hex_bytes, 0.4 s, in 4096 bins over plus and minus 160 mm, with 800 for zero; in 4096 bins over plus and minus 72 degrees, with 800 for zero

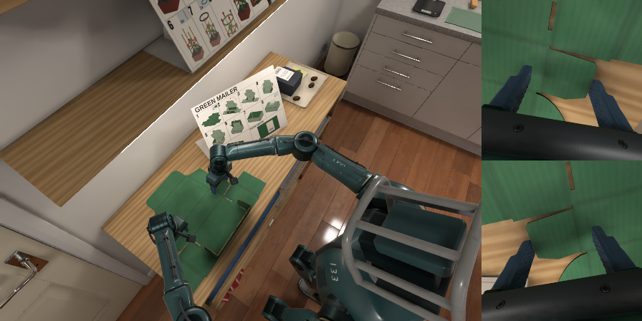R -90 984 502, -4 100 -5, -55 -7 -83, 72. L -235 985 278, 4 100 7, -55 8 -83, 72. Base. Camera 1863, 0 85 53, 100 0 0

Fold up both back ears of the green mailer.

7F38D66C37D57FC8055AB7FE7216CB82080B8025AA800800800
